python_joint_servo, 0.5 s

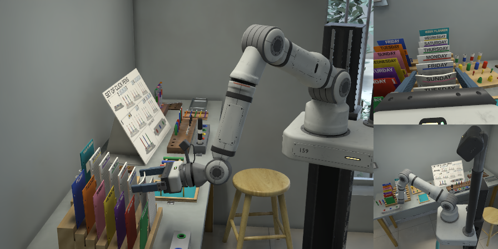R joints 20 58 100 55 -67 -18, 633 -392 932, 33 -93 -17, -94 -34 0, 96. Torso joints 554. Base. Camera 1723 303 1531, -85 -43 -32, -45 89 0
arm.servo_j([0.356, 1.019, 1.746, 0.961, -1.163, -0.310])
arm.gripper.move(0.096)
torso.move(0.554)
base.move(0.000, 0.000, 0.000)

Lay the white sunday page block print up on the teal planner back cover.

arm.servo_j([0.356, 0.990, 1.758, 0.967, -1.154, -0.325])
arm.gripper.move(0.095)
